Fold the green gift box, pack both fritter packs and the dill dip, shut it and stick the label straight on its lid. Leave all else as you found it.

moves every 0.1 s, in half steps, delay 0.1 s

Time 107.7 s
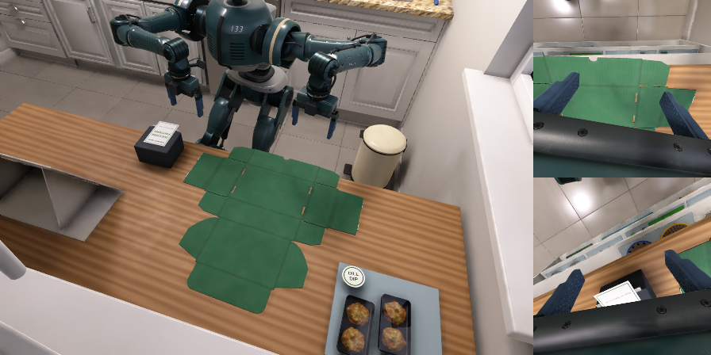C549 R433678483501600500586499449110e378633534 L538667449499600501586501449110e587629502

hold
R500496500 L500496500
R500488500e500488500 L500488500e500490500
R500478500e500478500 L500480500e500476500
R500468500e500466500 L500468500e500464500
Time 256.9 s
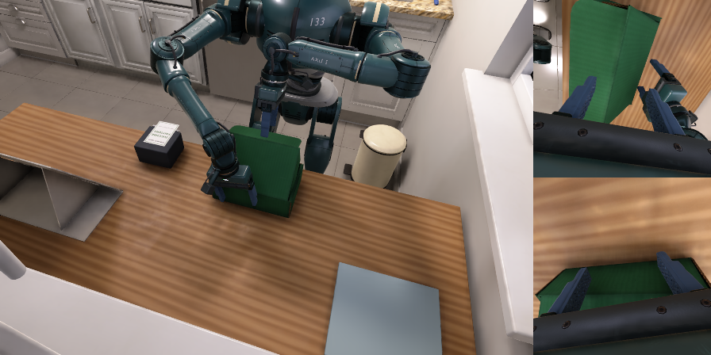C549 R484691394520598494406521527090e434614457 L505650425493597475474474407068e579598414

R502504518e492488504 L508548524
R502502511e496490500 L504542512
L500532500
L497522486
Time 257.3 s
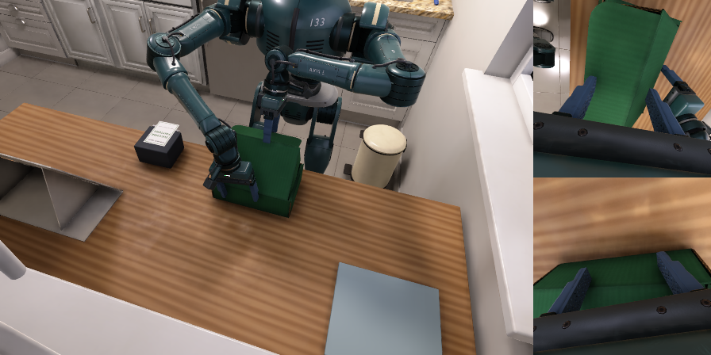C549 R485691398520598494406521528090e432612458 L506660430493597475473474407068e578604413

L494516476
L491512471
L492510469
L492510469
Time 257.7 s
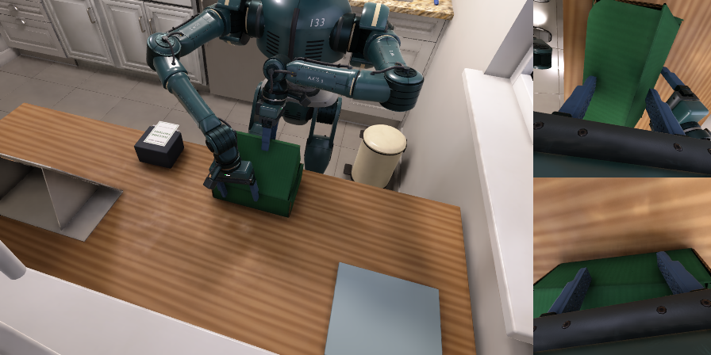C549 R485691398520598494406521528090e432612458 L505664426493597475473474407068e579606413

L493512472
L496514482
L497516490
L501522503
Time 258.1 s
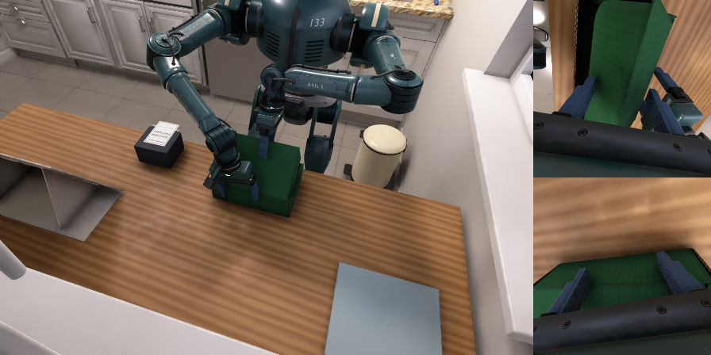C549 R485691398520598494406521528090e432612458 L503666421493597476473475407068e579608413

L503526510
L504528512
L502530511500502500500e498510499
L503532510503502499500e498510499
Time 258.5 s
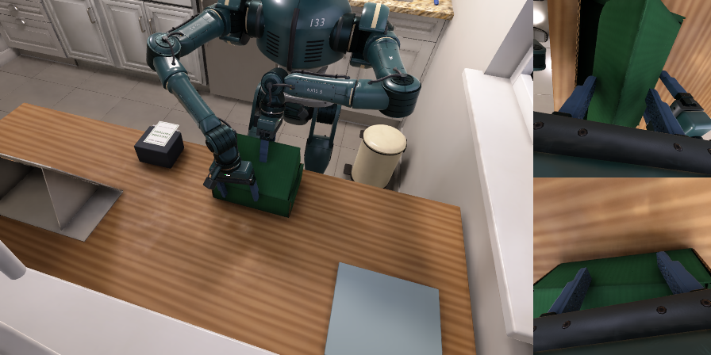C549 R485691398520598494406521528090e432612458 L504671423493597475473474407068e579611413

L503530510504500500500
L503530510507500498500
L504530512510500497500
L505530515512500496500
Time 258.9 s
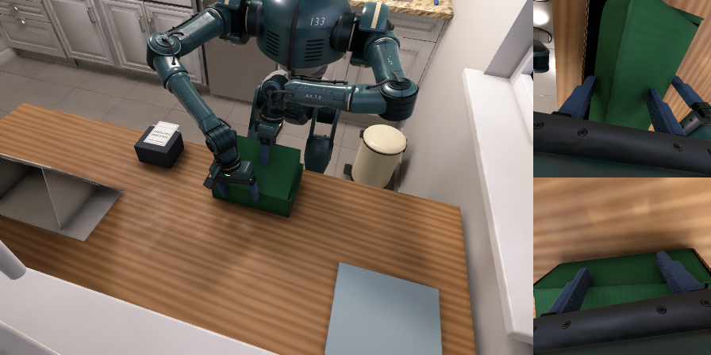C549 R485691398520598494406521528090e432612458 L504677425493597478472477407069e578613413

L506526517517500495500
L506522517519500494500
L506518517519500494500
L505520515517500494500
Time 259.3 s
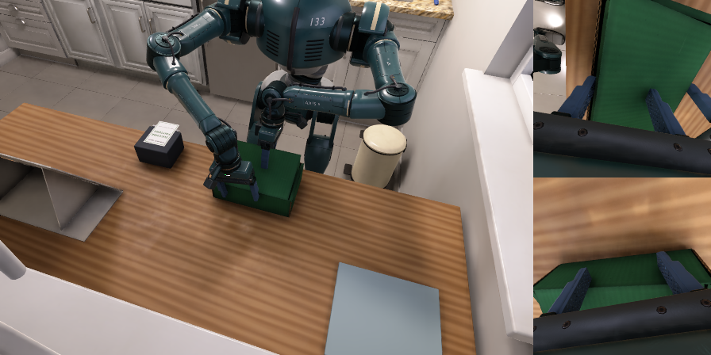C549 R485691398520598494406521527090e432612458 L505681428496599487472486405069e579617413

L504520512515500495500
L504520512513500494500
L504524512512500496500
hold
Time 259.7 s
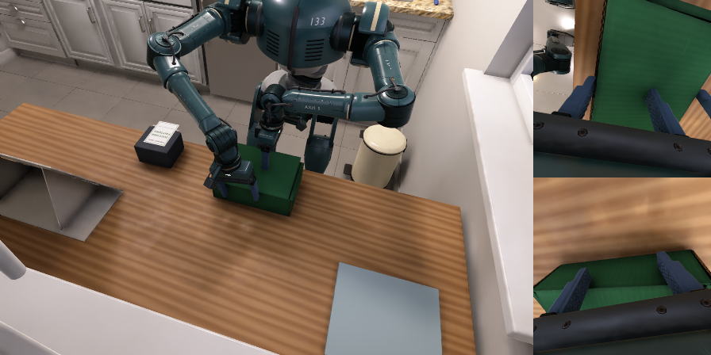C549 R485691398520598494406521527090e432612458 L506682429498600494472493404069e578618413

hold
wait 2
R499502497
hold
hold
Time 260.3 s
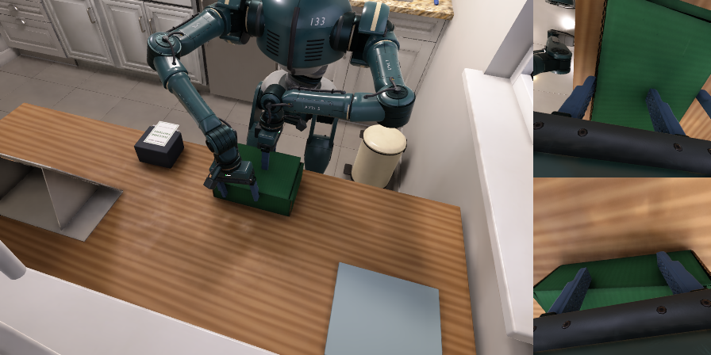C549 R485691398520598494406521527090e432612458 L506682429498600494472493404069e579618413

hold
L506516513503502497500
L506508513496502500500
L507498511485500505500
L506486507474500507500
